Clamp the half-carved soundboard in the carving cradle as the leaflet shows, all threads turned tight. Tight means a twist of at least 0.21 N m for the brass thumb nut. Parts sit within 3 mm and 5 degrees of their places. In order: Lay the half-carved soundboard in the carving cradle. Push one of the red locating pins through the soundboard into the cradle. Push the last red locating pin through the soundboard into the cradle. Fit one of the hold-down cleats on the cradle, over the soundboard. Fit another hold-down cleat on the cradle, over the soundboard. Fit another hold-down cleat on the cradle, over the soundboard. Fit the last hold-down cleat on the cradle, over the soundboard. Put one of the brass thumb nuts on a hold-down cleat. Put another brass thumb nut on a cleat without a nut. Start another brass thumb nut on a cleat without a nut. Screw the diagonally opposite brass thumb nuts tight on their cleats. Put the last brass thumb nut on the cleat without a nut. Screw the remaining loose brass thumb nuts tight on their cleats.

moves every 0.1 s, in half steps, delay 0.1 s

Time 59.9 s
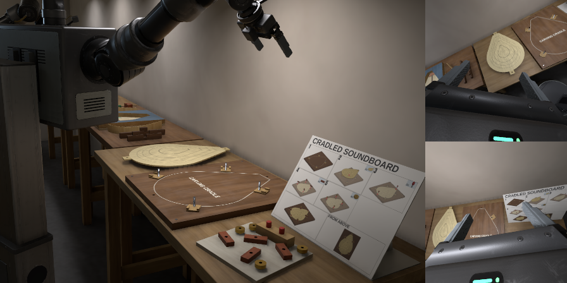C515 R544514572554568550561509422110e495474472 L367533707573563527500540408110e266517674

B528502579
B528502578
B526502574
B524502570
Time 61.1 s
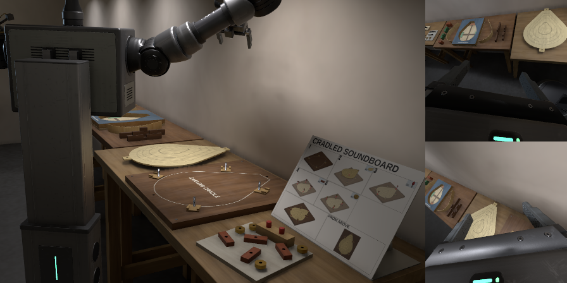C515 R519514687518568571594509467110e532474580 L296533705546563562549540423110e230517622

R502500496 B507501520
R502500496 B504501513
R503500497 L502500501
hold
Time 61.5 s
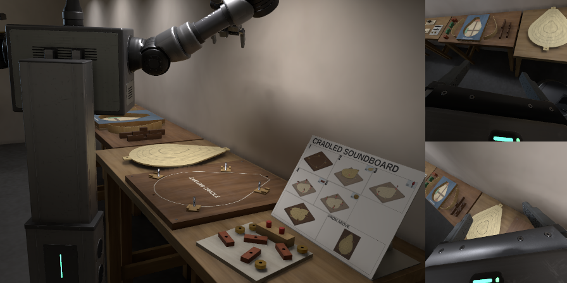C515 R514514696515568572596509472110e532474592 L290533703543563564553540425110e228517615

hold
hold
L500500500
R497500501
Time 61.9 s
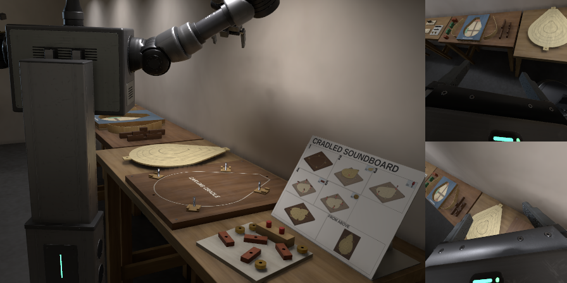C515 R514514695515568572596509472110e532474592 L291533703543563564553540425110e228517615

hold
hold
hold
R507524499496502505460 L522514500496504500460 B500500500
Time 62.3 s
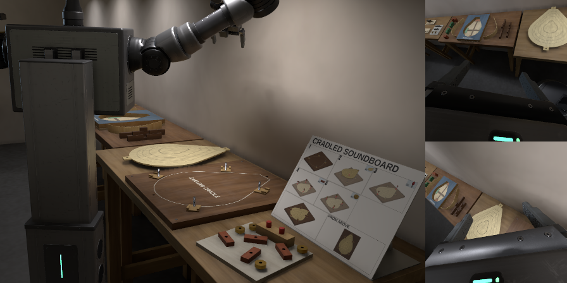C515 R514514695515568572596509472110e532474592 L291533703543563564553540425110e228517615

R512552498494506510460 L544530503492506499460
R520582499489510515460 L567546506487510499460
R526598500488512519460 L581554507486512498500
R529612497485514520473 L592562507484516498467
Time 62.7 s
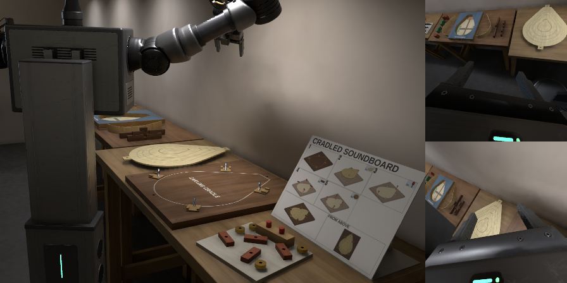C515 R516525695513572568593515467082e535479593 L300539703547567558550535420088e228517621

R528616494485516520500 L597564505484516498500
R526618495484516519500 L596568503484516498500
R522616498484516519500 L594566502484514496500
R520618499482516517500 L594568504484514496500e536516586
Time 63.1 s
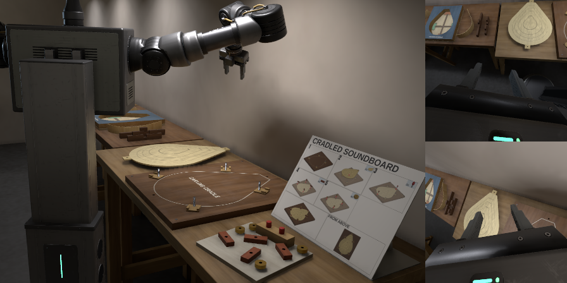C515 R522548694508580559586524456062e542494598 L319552704553572545541525412062e233518637

R517620501482516517500 L596568503484512496500e544516587
R513618505482516517500 L594566502486510498500
R509618510483516515500 L596568498486510498500
R500616515484516513500 L595568496486508497500
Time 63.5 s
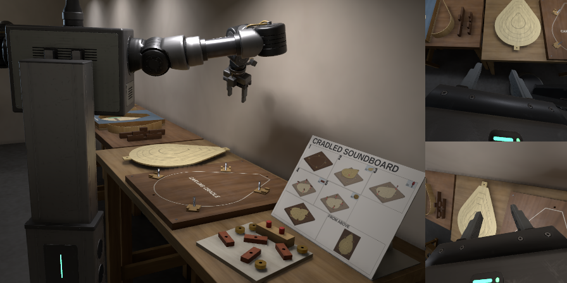C515 R525575695504588547577528442062e546511607 L341568705558575531533513407062e244523659

R494618521484516513500e499650565 L593570495488504497500
R482612529485516511500e486636572 L591570494489502500500
R471604538484514507500e476606579 L589570493489500500500
R463600548484514502500e467586590 L589570493491498501500
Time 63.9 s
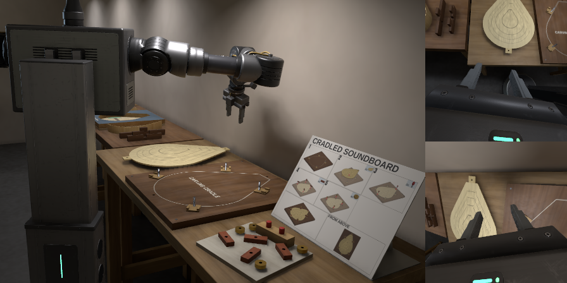C515 R523596700501593538569527432062e545532616 L357580704559577524531506405062e255529671

R461592558484514496500e460564603 L589570493493498501500
R460572570485516489500e455532616 L587568494494496500500
R463552580487518484500e444506631 L582566495496494500500
R469530591491518475500e436482636 L584564495497492501500
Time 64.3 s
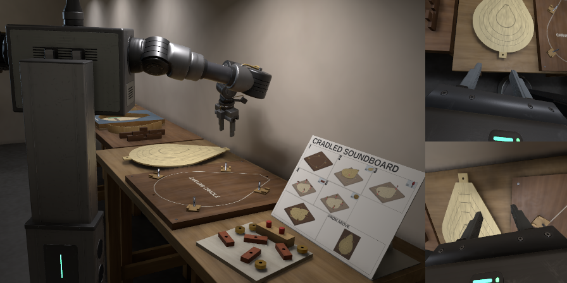C515 R516613712507596527562517423062e538546637 L375594702559578521533500406062e271539683

R478516595496518468500e427472632 L585566494497492501500
R490504598504518463500e420470621 L587570494499492502500
R498500594509518463500e418474605 L585576494499492502500
R505500588513518464500e418478590 L569582496501492503500
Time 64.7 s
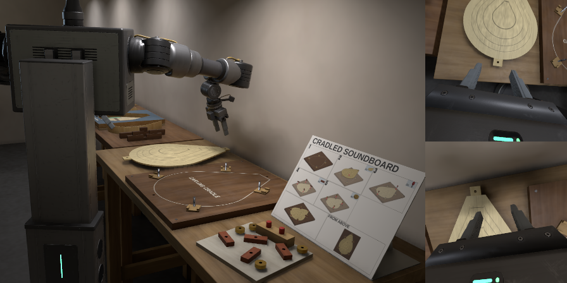C515 R512616731531592523554503416062e524541663 L392608702556579523538500408062e289550689

R511504584514516465500e415484580 L552590495501494503500
R511522580516514466500e414504568 L529588497500496500500
R509544573515512469500 L511576500
R504562549511508479500 L499556502
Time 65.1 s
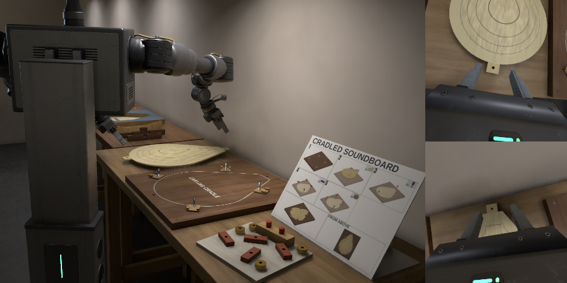C515 R514618748554580527545500411062e507539680 L402625701555580525542500409062e301563687

R503568525507504488500 L497538501
R502562505 L500520500502498501500
R503546497 L501506498
R500526496
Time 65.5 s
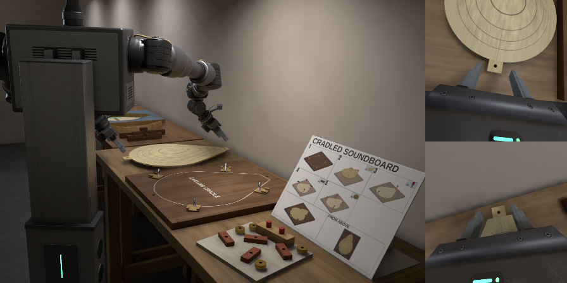C515 R515630754561574528542500409062e495547685 L402632701554580526542500409062e301569684

R500512496
hold
hold
hold
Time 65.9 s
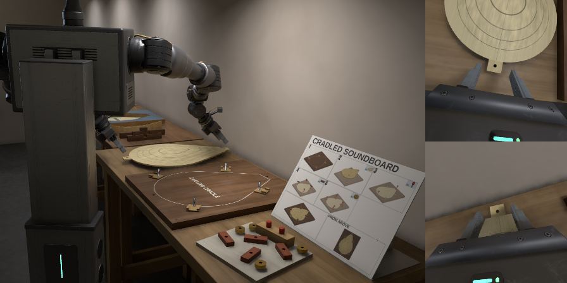C515 R515632753561574529542500409062e495549684 L402632701554580526542500409062e301569684

hold
hold
R505512504 L507512503
R512526507 L514524508
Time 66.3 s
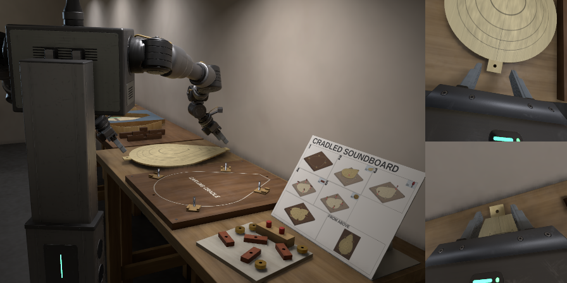C515 R515632753561574529542500409062e495549684 L402632701554580526542500409062e301569684

R518538509498500499500 L520536510498502499500
R518540509 L521540511
R514534508 L519536508
R511524505 L511526505
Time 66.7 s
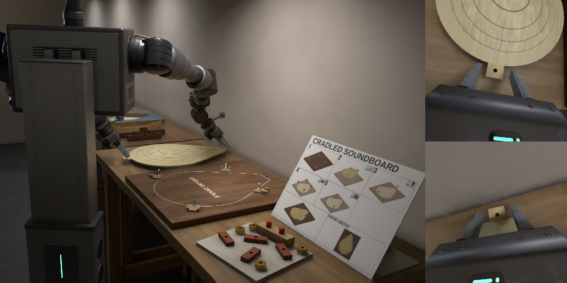C515 R518640755561574528542499409062e491553685 L406640703555580525542499409062e304573683

R506512502 L506512502
R502504501
L500500500
hold
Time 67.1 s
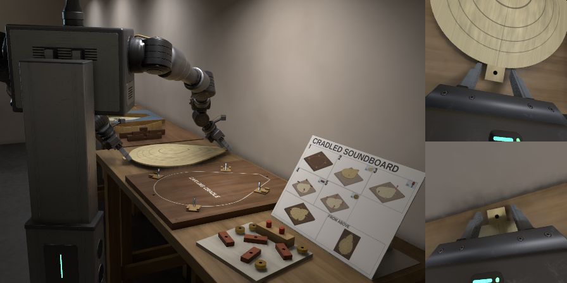C515 R519642756561574528542500409062e489556685 L407642703555580525542499409062e306575682

hold
R501500498500500500460 L500500500500500500460
R501498498500500500460 L500500500500500500460
R500498500500500500460 L500500500500500500460
R500498500500500500460 L498500499501500498460
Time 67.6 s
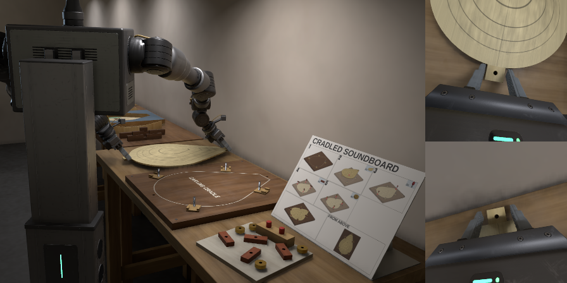C515 R519642755561574528542499409053e489556685 L407642704555580525542500409040e306575682

R498500499500500500460 L498500499501500498490
R498500499500500500490 L498500499500500500490
R498494499500500500490 L498492499500500500490
R498482499500500500490 L498480499
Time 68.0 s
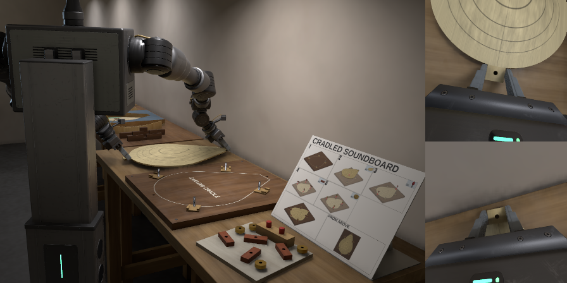C515 R519642756561574528542499409040e489555685 L407642703555580525542500409040e306575682

R494464498 L496462498
R490448494 L490448494
R479442487 L480440485
R473444482 L473444480
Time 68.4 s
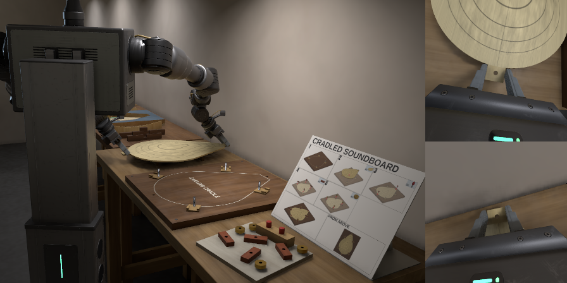C515 R518635755561574528542499409040e492552685 L406635703555580525542500409040e305572684

R472452484 L472452484
R479462487 L477464486
R486476492 L486478492
hold
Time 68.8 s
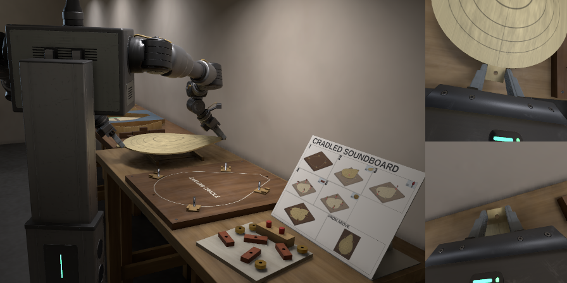C515 R513627752561574528542499409040e496547684 L401627700555580525542500409040e300567685

L499496497
hold
L499496497
R498496499
hold
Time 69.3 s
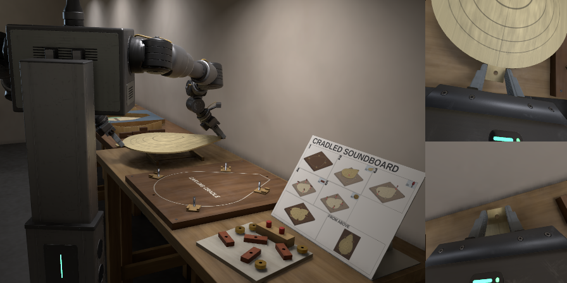C515 R513626752561574528542499409040e496546684 L400626700555580525542500409040e299566685

R498496499 L499496497500502500500
L500496496
R496496498
hold
hold
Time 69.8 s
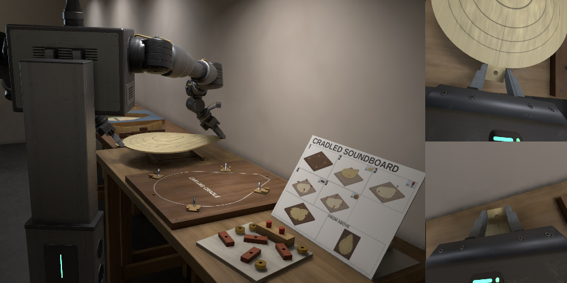C515 R513626752561574528542499409040e497546684 L400626700555580525542500409040e299566685

hold
B493500495
B481500485
B468501475
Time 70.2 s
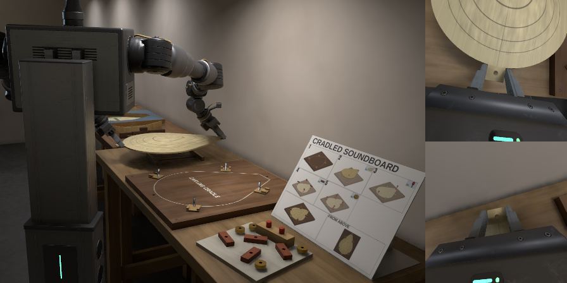C515 R514627750561574527541499409040e497546683 L401627698555580524541499409040e299566685

R504490484 B458501466
B449502460
R501490481 L501492483 B442502455
R498490488503502499500 L498494488 B438502453
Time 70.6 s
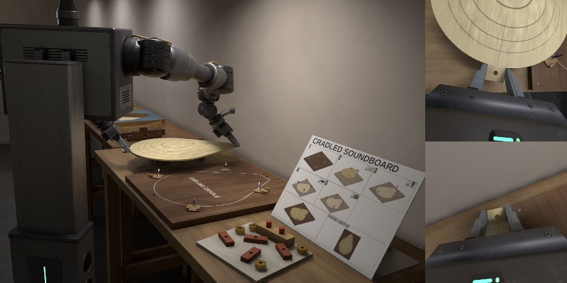C515 R531627714564575520531499405040e506546653 L414626676557580518530499405040e309566676

R494494498 B437503451
B440503452
B446502457
B454502465
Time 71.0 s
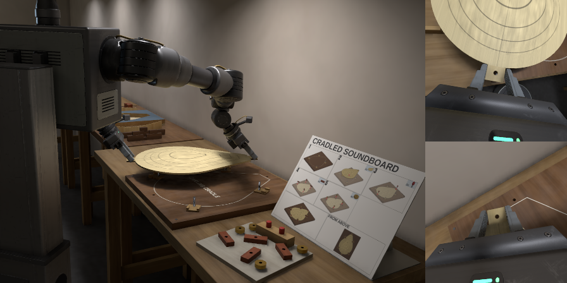C515 R546626664566574511516500401040e512546608 L424626644559580509516500401040e321566659

R497496503 B464501472
B475501481
R494500510500500500500 L495500507 B489500492
hold
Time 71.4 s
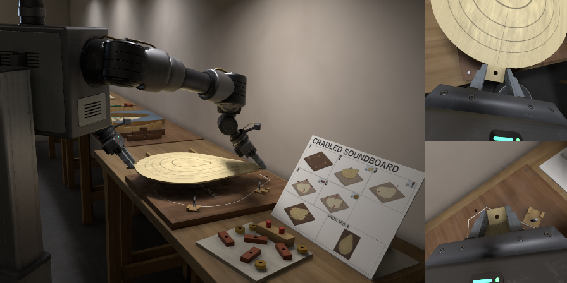C515 R551625636567574506509500400040e513546580 L427626625560580505509500400040e327566648

hold
hold
hold
hold
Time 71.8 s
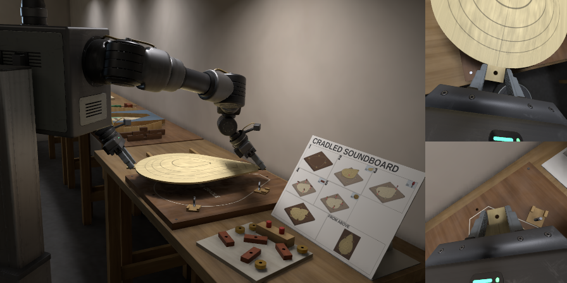C515 R550627640567574506509499400040e512546580 L427627628560580505509499400040e327566648

hold
hold
hold
L499498502
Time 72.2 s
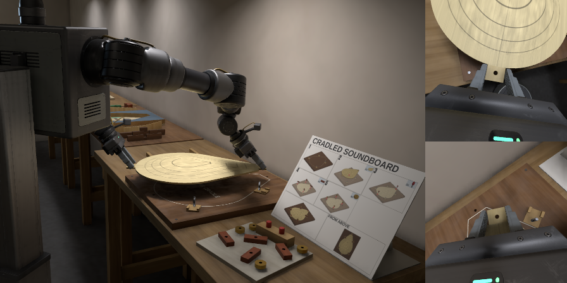C515 R551626638567574506509500400040e513546580 L427626627560580505509500400040e327566648

hold
hold
R503496503500496500500 L503496488500498500500
R507496514500492500500 L511498479500494500500
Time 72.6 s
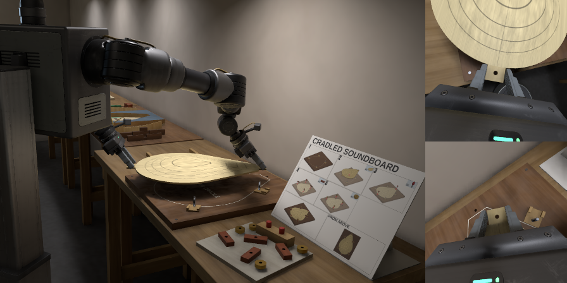C515 R551626638567574506509500400040e513546580 L427626627560580505509500400040e327566648

R514498523501488498500 L520498467500488500500
R517498527501484498500 L528498458501484498500
R520496530500480500500 L537498446501482498500
R521494534500478500500 L542496439498480499500
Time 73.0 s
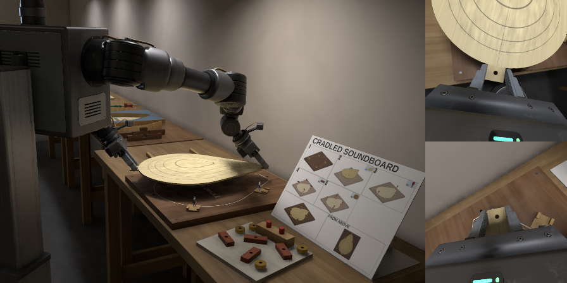C515 R553626643566574512519500402040e513545580 L432626620559580511519500402040e334568646

R518494540500476500500 L548496435498478499500
R517496542502476501500 L552498437500478500500
R516498541502476501500 L554498438500478500500
R513498538503476499500 L556498437500478500500
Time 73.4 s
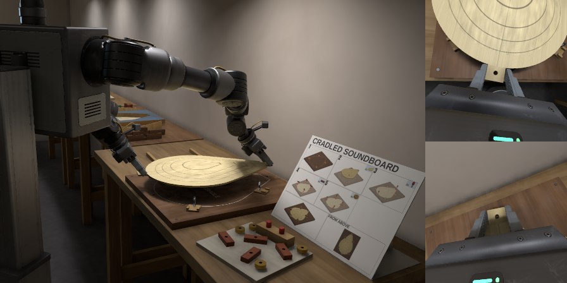C515 R558626651563574523535499406040e514544579 L441626608556580521535500406040e352572639

R509508532501480498500 L549508444498480499500
R505524526500484500500 L540524456501484498500
R500540515 L522540472
R497546507 L506546490500498500500
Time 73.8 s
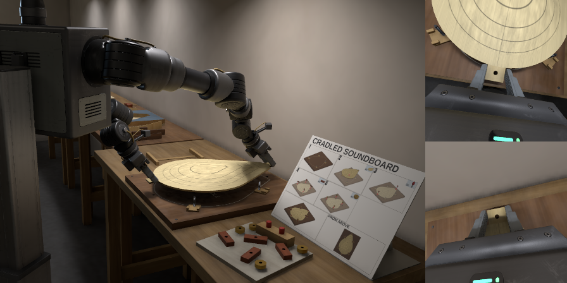C515 R560630657559575532548499412040e512546581 L451630598553580529548500412040e369576626

R495538502501500498500 L498538499
R496526500 L496526500
R496512498 L498512499
hold
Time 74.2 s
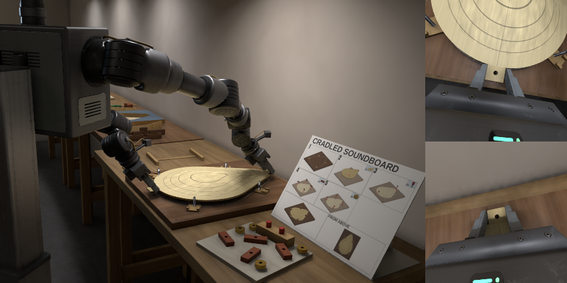C515 R560637658559574532549499413040e508552583 L451637598553580529548500412040e369576626

L499498497
hold
hold
hold
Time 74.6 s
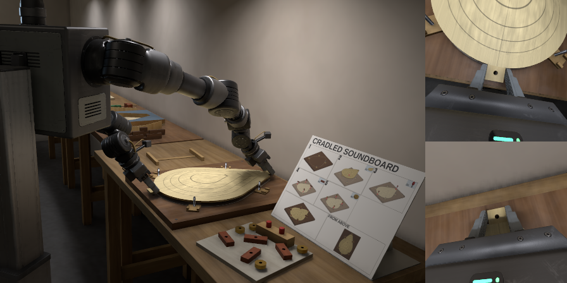C515 R560638658559574532549500413040e507553583 L451638598553580529548500412040e369577626

hold
R500496500 L500498500
R500498500 L499500502
R499502502 L498502504
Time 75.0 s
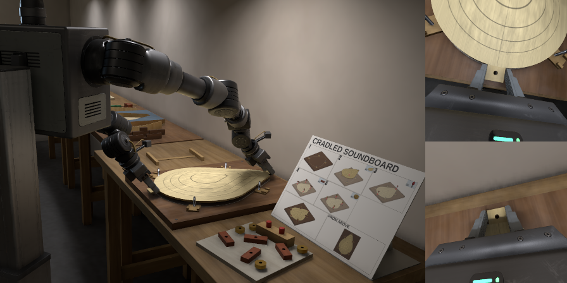C515 R560638658559574532549500413040e507553583 L452638598553580529548500412040e369576626

R499504502 L498504504
R499504502 L499506502
R498506499 L498506499
R499508497 L498508499
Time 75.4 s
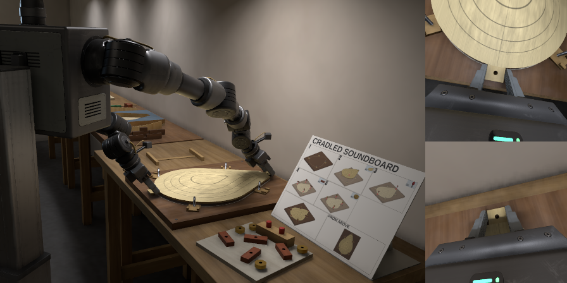C515 R560639659559574532549500413040e506554584 L452639599553580529548500412040e369576626

R499506497 L499508497
R498504499500500500500 L498506499
R497504501 L498504499
R498500499
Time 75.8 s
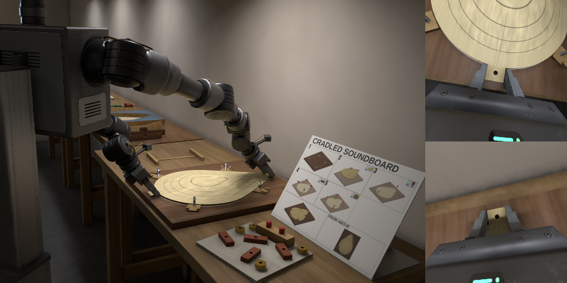C515 R560641658559574532549500413040e504555584 L452641599553580529548500412040e369576626

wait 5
L500500500
hold
hold
R498502499500500500515 L500502500500500500516
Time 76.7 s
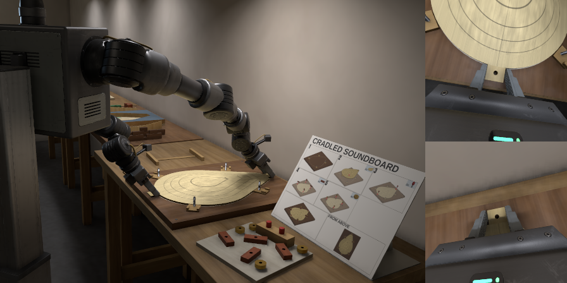C515 R560641658559574532548500413040e504556585 L452641599553580529548500412040e369576626

hold
hold
hold
R502496501 L499496502
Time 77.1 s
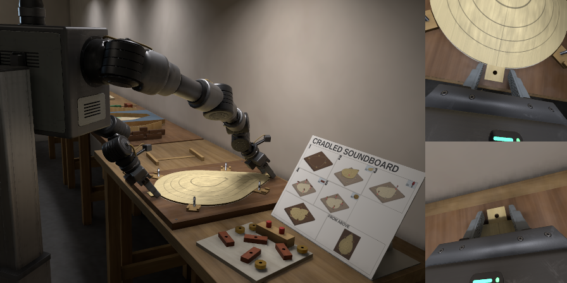C515 R560641658559574532549500413055e504556585 L452641598553580529548500412056e369576626

R502474501 L499476502
R499450497 L497448501
R492428482500498500500 L487424510500496500500
R484422459499494502500 L472414525500494500500e510488502
